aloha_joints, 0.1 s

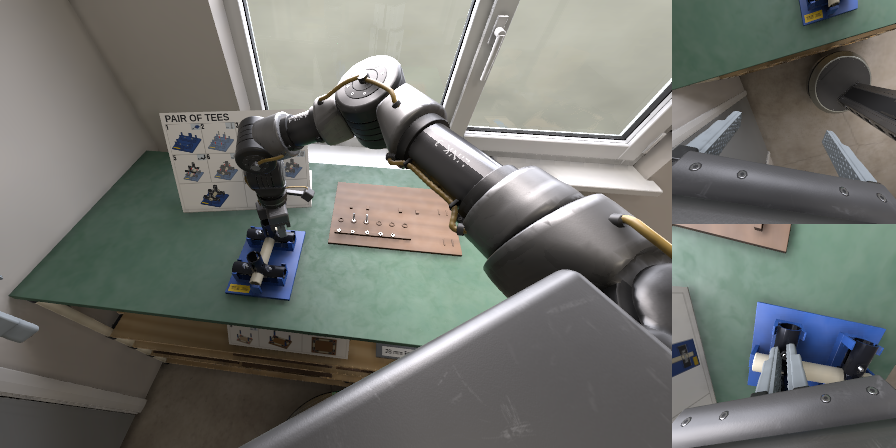R joints 94 3 -120 70 -63 13 76, 590 -90 76, 0 0 -100, -99 12 0, 9. L joints 136 42 -119 127 -73 28 -69, 420 290 334, 0 0 -100, -87 -50 0, 110. Torso joints 764. Base. Camera 120 -33 655, 57 -27 -77, -43 -90 0
[2.381, 0.735, -2.085, 2.218, -1.270, 0.496, -1.212, 1.00, 1.634, 0.058, -2.100, 1.227, -1.094, 0.228, 1.330, 0.08, 0.764, 0.000, 0.000, 0.000]

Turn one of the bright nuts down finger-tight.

[2.380, 0.735, -2.085, 2.218, -1.270, 0.496, -1.213, 1.00, 1.600, 0.072, -2.022, 1.210, -1.161, 0.181, 1.614, 0.06, 0.764, 0.000, 0.000, 0.000]
